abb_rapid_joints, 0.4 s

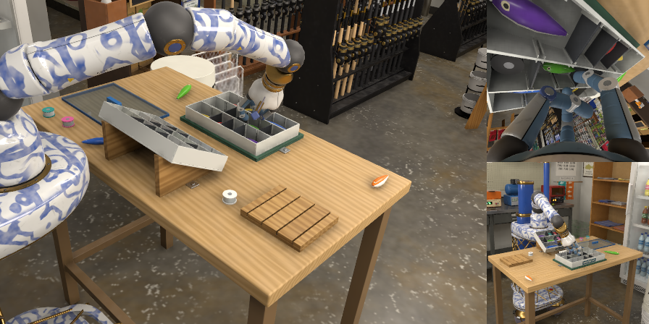R joints 35 66 33 56 1 65 -107, 673 -96 54, 14 49 -86, 3 87 50, 28, tips 0 28 101, 16 9 147, -18 9 147. Torso joints 502. Base. Camera -213 -868 647, 63 56 -53, 70 -72 6
MoveAbsJ [35.1,65.8,32.6,55.7,1.3,64.6,-106.8], vmax, fine, tool0;
g_MoveTo 28.3;
Set_thumb [0.0,27.9,101.4];
Set_index [16.2,9.1,146.6];
Set_middle [-17.9,8.6,146.6];
Set_torso [502.4];
Set_base [0.0,0.0,0.0];

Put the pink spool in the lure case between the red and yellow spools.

MoveAbsJ [35.3,63.8,32.6,57.4,1.6,65.0,-105.4], vmax, fine, tool0;
g_MoveTo 15.0;
Set_thumb [0.0,-16.9,144.0];
Set_index [19.8,11.0,146.7];
Set_middle [-19.4,11.0,147.0];
Set_base [0.0,-0.2,0.0];
